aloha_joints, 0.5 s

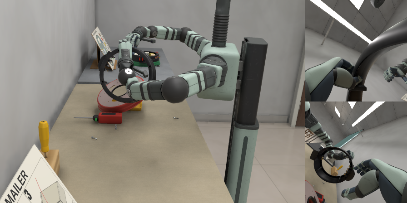R joints 109 61 80 105 6 -44 -83, 470 -83 305, 5 70 -71, 5 71 71, 60, tips 12 3 105, 17 75 105, 3 75 106, -10 76 102. L joints 94 70 70 119 -47 -23 -84, 455 121 346, 34 -94 -8, -2 8 -100, 0, tips 13 -35 103, 16 -45 103, 4 -46 103, -10 -43 100. Torso joints 677. Base. Camera 117 1539 611, 14 -93 -33, -99 -16 5
[1.640, 1.227, 1.219, 2.073, -0.826, -0.400, -1.465, 0.00, 0.013, -0.035, 0.103, 0.016, -0.045, 0.103, 0.004, -0.046, 0.103, -0.010, -0.043, 0.100, 1.909, 1.060, 1.401, 1.826, 0.098, -0.761, -1.446, 0.74, 0.012, 0.003, 0.105, 0.017, 0.075, 0.105, 0.003, 0.075, 0.106, -0.010, 0.076, 0.102, 0.677, 0.000, 0.000, 0.000]

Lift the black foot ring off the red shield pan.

[1.614, 1.214, 1.217, 2.082, -0.876, -0.386, -1.479, 0.00, 0.015, -0.056, 0.093, 0.016, -0.029, 0.094, 0.004, -0.042, 0.102, -0.010, -0.041, 0.099, 1.908, 1.060, 1.401, 1.826, 0.096, -0.762, -1.447, 0.75, 0.012, 0.003, 0.105, 0.017, 0.075, 0.105, 0.003, 0.075, 0.106, -0.010, 0.076, 0.102, 0.678, 0.000, 0.000, 0.000]
